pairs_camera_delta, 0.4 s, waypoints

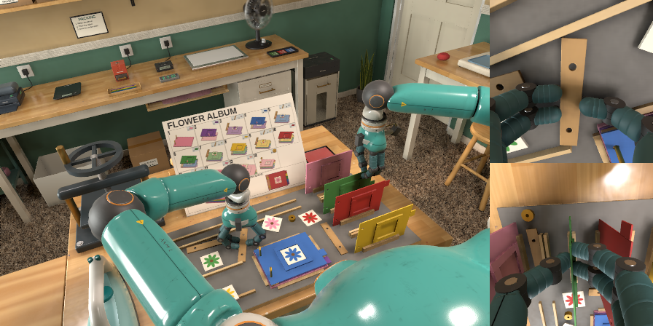R 341 24 982, 9 80 60, 34 54 -77, 0, tips 0 -7 144, 12 6 146, -12 6 146. L -4 227 959, 8 81 58, 99 -3 -10, 15, tips 0 16 128, 12 -17 130, -12 -16 130. Base. Camera 1638, -10 -80 -59

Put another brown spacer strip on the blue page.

R: position x=+0 y=-1 z=-1 rotation rx=-0.4 ry=+0.2 rz=-0.1 thumb thumb_x=+0 thumb_y=+21 thumb_z=-12 index index_x=+0 index_y=-16 index_z=-8 middle middle_x=+0 middle_y=-18 middle_z=-10 | L: position x=-1 y=-5 z=-4 grip=-3 thumb thumb_x=+0 thumb_y=-1 thumb_z=-1 index index_x=+0 index_y=+2 index_z=-1 middle middle_x=+0 middle_y=+2 middle_z=+0 | base forward=+0 left=+0 turn_left=+0.0
